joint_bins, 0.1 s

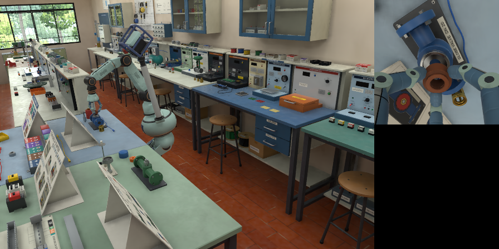R joints -32 11 94 -6 65 -107, 397 243 986, 0 0 -100, -78 62 0, 33, tips 0 -24 145, 22 13 146, -21 11 146. Torso joints 168. Base. Camera 17 2608 1723, -14 -92 -37, -98 17 -5

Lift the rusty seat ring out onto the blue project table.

119 131 124 127 131 137 33 128 126 130 131 129 130 126 129 130 128 128 128 128
